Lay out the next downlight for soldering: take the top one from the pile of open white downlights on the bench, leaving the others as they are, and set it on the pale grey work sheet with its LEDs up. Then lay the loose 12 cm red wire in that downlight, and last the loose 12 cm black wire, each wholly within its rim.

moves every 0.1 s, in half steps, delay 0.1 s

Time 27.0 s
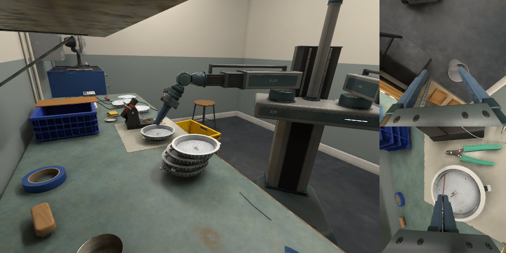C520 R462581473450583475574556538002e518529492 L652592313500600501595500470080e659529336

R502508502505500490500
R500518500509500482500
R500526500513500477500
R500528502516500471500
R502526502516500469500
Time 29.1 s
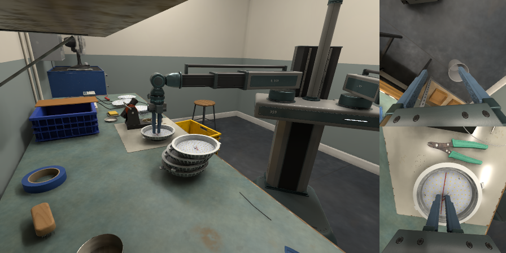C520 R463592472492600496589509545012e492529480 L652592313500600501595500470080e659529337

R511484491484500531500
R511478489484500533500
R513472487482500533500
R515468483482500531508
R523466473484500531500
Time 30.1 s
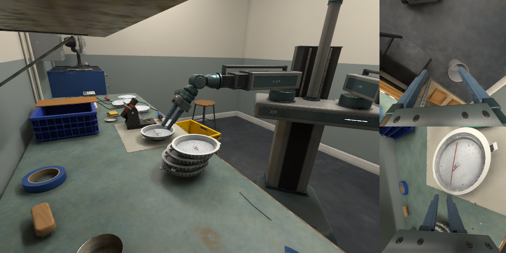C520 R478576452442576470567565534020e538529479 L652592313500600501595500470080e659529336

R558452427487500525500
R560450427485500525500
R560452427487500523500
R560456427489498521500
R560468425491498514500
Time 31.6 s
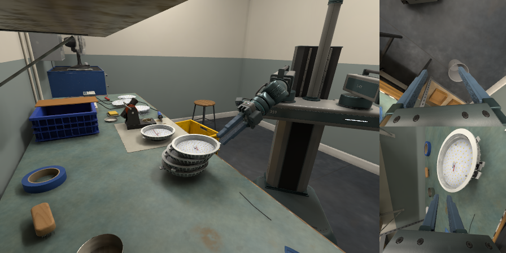C520 R526564387426556463550583525020e585529432 L652592313500600501595500470080e659529337

R545542442511498477500
R534550458513498473500
R526552469516500469500
R521552473518500467500
R519548475518500467500
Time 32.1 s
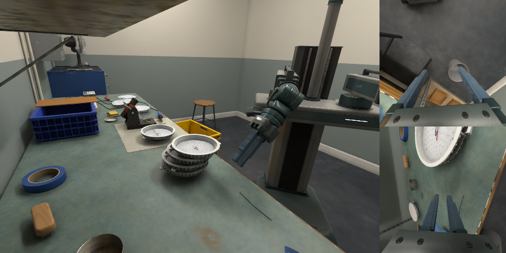C520 R535578375444578472569563535020e582529415 L652592313500600501595500470080e659529337

R519542477516500467500
R519538477516500467500
R521532477518500469500
R521528475518500469500
R519522475516500467500
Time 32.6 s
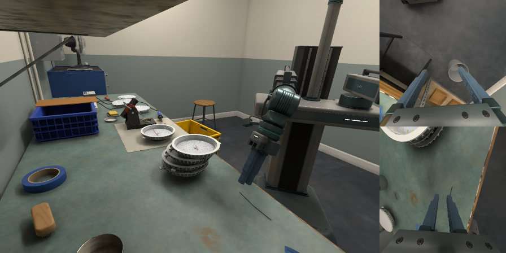C520 R541588367470594485584533543020e572529399 L652592313500600501595500470080e660529337

R519518477516500467500
R519512479518500469500
R517506479515500473500
R513500483511500481500
R509498490507500486500
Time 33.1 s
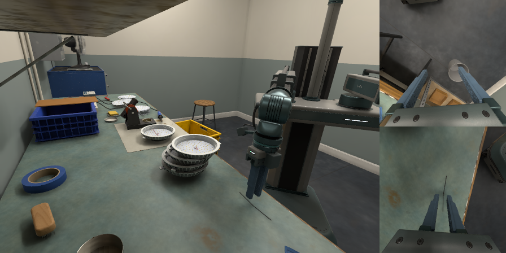C520 R545592361496600499589504545020e561529384 L652592313500600501595500470080e659529337

hold
hold
R502496502
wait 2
R500500502 L500500502
R500514502e498518498 L500514502e500518498
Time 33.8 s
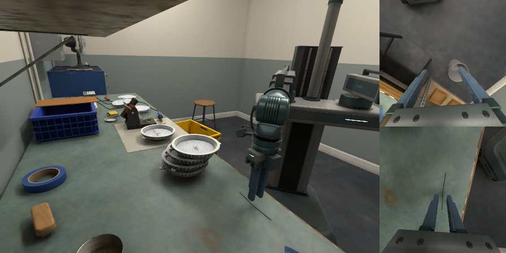C520 R546592361499600500589501545020e559529382 L652592313500600501595500470080e659529337

R500528502e498532498 L500528500e500532498
R502532500e498536498 L500532500e500536498
R502522500e498526498 L502522502e500526500
R502508502e498512498 L502508502e500512500
R500498502
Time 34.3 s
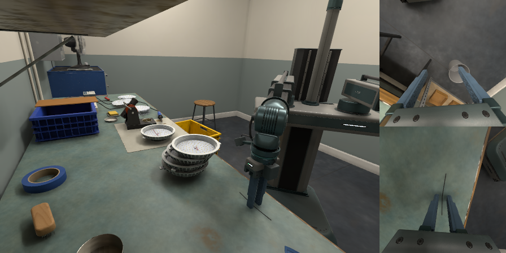C520 R546599360499600500589501545020e559536382 L652599313500600501595500470080e659536337

hold
hold
R500496502500500500486
hold
hold
hold
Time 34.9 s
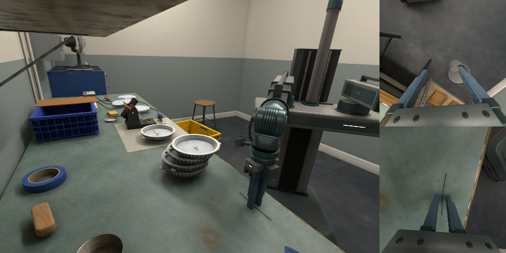C520 R546599361500600500589500545003e559536382 L652599313500600501595500470080e659536337

hold
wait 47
R502494502 L500494502
R502484502e500488498 L500484502e500488500
R500470500e500474498 L500470502e500474498
R500462500e498466498 L502462502e500466498
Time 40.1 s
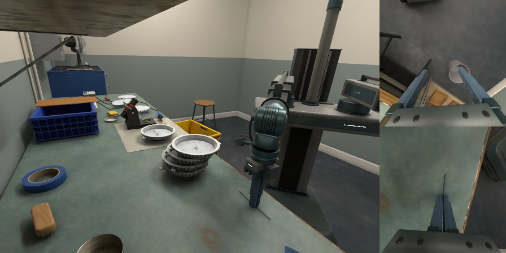C520 R546597361500600500589500545002e559533382 L652597313500600501595500470080e659533337

R500464502e500468498 L502464500e500468498
R502478502e500482500 L502478500e500482498
hold
L500498502
hold
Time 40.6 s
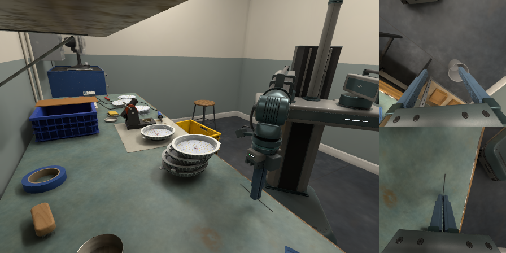C520 R546592360500600500589500545002e559529382 L652592313500600501595500470080e660529337

hold
R498496504498500504500
R498494506493500510500
R496492508489500519500
R493488510487500525500
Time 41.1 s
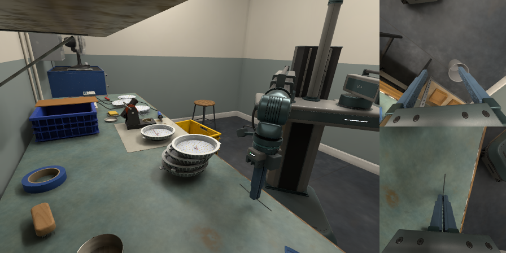C520 R545592361492600496589509545002e563529386 L652592313500600501595500470080e659529337

R491484512484500529500
R489478511482500531500
R491472512482500533500
R491468512484500533500
R491462512484500531500
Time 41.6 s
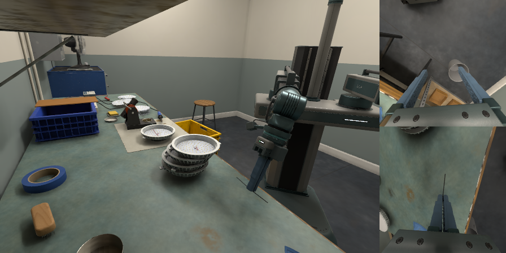C520 R543586364463591482581541541002e577529398 L652592313500600501595500470080e659529337

R491458512482500531500
R491454512482500531500
R489450511482500533500
R489444513482500533500
R487442517484500531500
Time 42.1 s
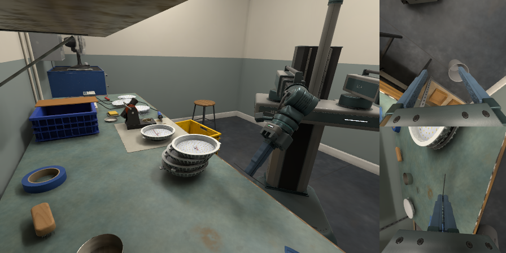C520 R540574367438572469564569532002e588529410 L652592313500600501595500470080e659529337

R476444529484500529500
R466446544487500525500
R453458562489500519500
R442470573493500514500
R440482581
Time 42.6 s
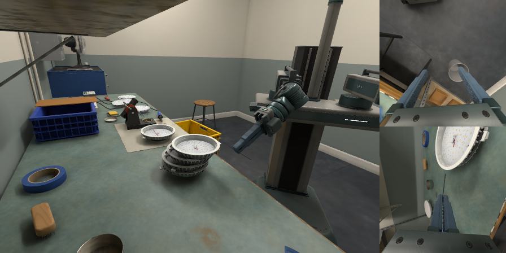C520 R529563381425554462548584524002e587529427 L652592313500600501595500470080e659529337

R442492583
R442496585
R440496585
R440496585
R440496585
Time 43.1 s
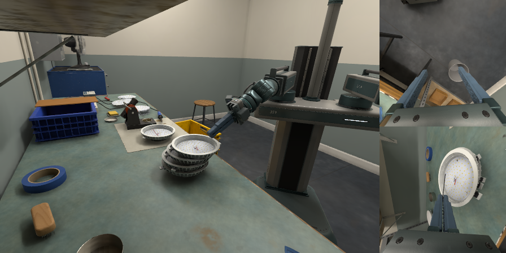C520 R513563404425553462548585524002e576529447 L652592313500600501595500470080e659529337

R440496585
R440496585
R442496583
R442496583
R442498585
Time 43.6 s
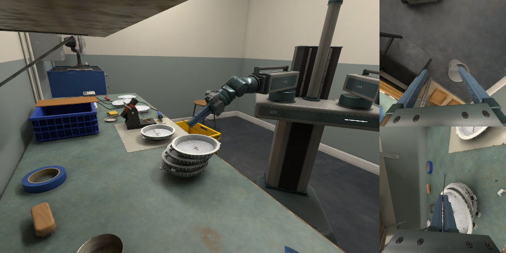C520 R496563427425553461548585524002e564529466 L652592313500600501595500470080e659529337

R442502585502502498500
R444512583504502494500
R448524581509500488500
R452536582511500481500
R454542582513502477500
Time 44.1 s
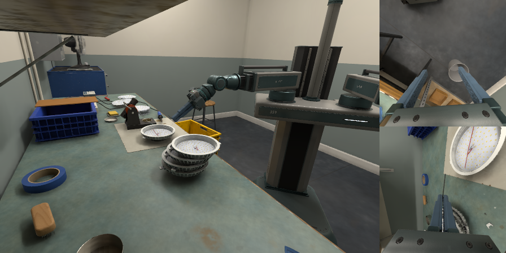C520 R482568449430562464555578528002e549529481 L652592313500600501595500470080e659529336

R454542582513502477500
R456540582513500477500
R458536580513500477500
R460532574513502479500
R471522555509502484500
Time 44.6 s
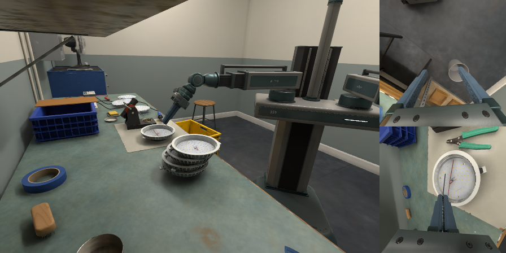C520 R470579471446579472571561536002e528529493 L652592313500600501595500470080e659529336

R482512535507500490500
R495504518
hold
R502498502500500500500
hold
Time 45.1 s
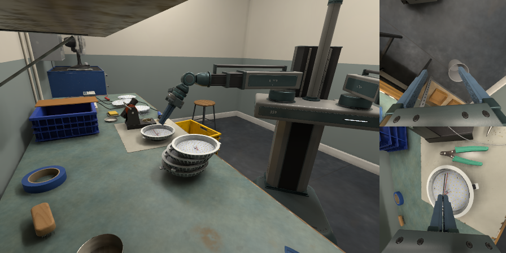C520 R467581476450583475574556538002e524529495 L652592313500600501595500470080e659529336

hold
hold
R502502500502500496500
R502510500505500490500
R500520500509500482500
R500526502513500477500
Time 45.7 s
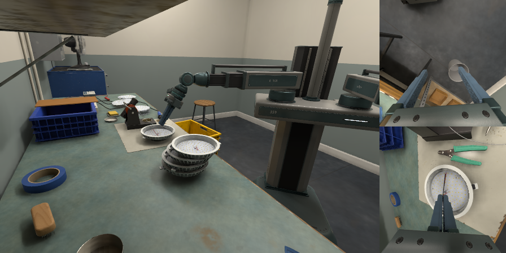C520 R467584475456587478578549540002e519529493 L652592313500600501595500470080e659529336

R500528502515500473500
R502526502516502469500
R502522500516502469500
R502516500516500469500
R502510502516500471500
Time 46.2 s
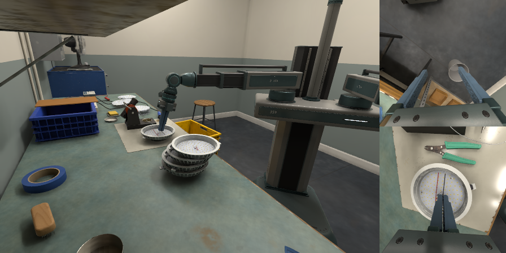C520 R467591475483598491588519544002e503529485 L652592313500600501595500470080e659529336

R500506502515500473500
R502500502511500479500
R502498502507500488510
R502496500502500494500
R502496500
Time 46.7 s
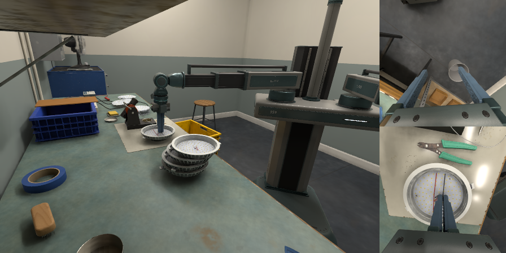C520 R467592475500600500589500545002e492529480 L652592313500600501595500470080e659529337

hold
hold
hold
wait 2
R502496500498500504500
R502496500495500510500
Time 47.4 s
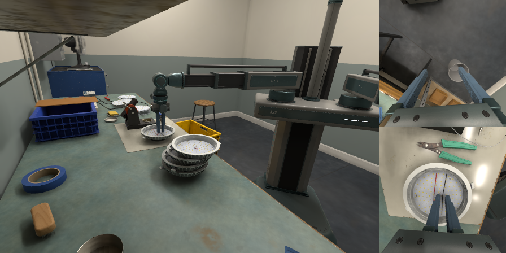C520 R467592475500600500589501545012e493529481 L652592313500600501595500470080e659529337

R504494502491500518500
R506490502489500521500
R508486504487500525500
R508482504484500529500
R508476502484500531500
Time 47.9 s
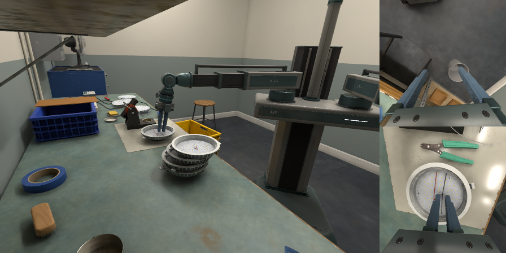C520 R468590476481598490587522544012e507529487 L652592313500600501595500470080e659529337

R508472502484500531540
R512468503484500529540
R518464505484500529540
R528460509484500529540
R539456512484500529540
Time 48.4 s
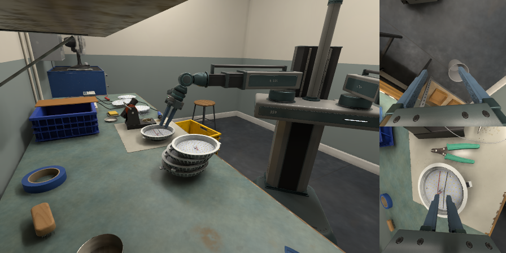C520 R471583476454586477577551539032e527529496 L652592313500600501595500470080e659529336

R543454512484498529540
R543456512487498525528
R531466512491500518500
R520478507493500512500
R510488503
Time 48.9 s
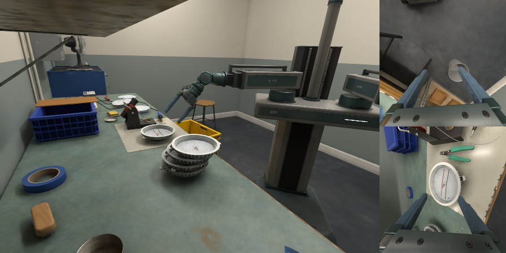C520 R481573479437570468563571532080e546529502 L652592313500600501595500470080e659529336

R504494502
hold
hold
R502496500
R502486500e500490498 L502486500e500490500
R502470502e500474498 L502470500e500474500
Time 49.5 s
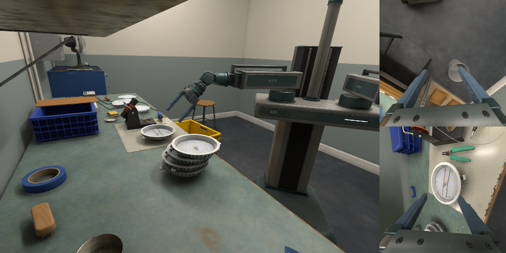C520 R482572479436569467562572531080e547528503 L652591313500600501595500470080e659528336

R502456502e502462500 L502456502e500462500
R502450502e502456500 L502450502e500456502
R502450502e502456500 L500452502e500456500
R502462502e500464498 L500462502e500464500
R502480500e500482498 L502478502e500482500
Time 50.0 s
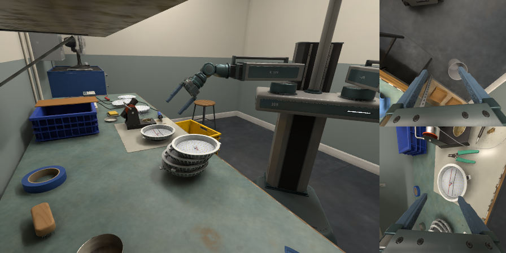C520 R482561479436569467562572532080e547517503 L652580313500600501595500470080e659517336

L502494500
hold
hold
R500496502
hold
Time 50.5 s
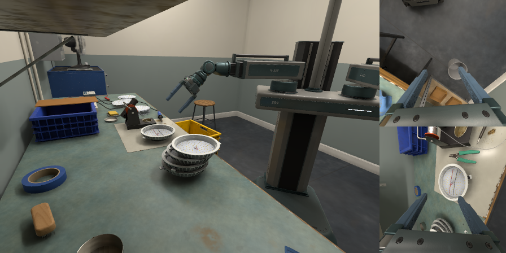C520 R482560479436569467562572532080e547517503 L652579313500600501595500470080e659517336

R502496502
hold
hold
hold
hold
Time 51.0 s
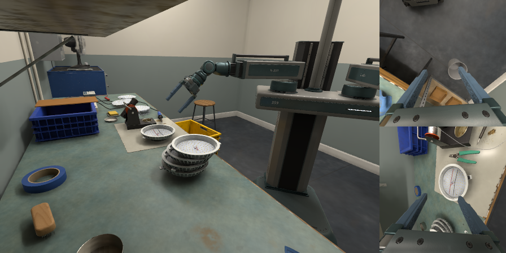C520 R482560479436569467562572531080e547517503 L652579313500600501595500470080e659517336

done
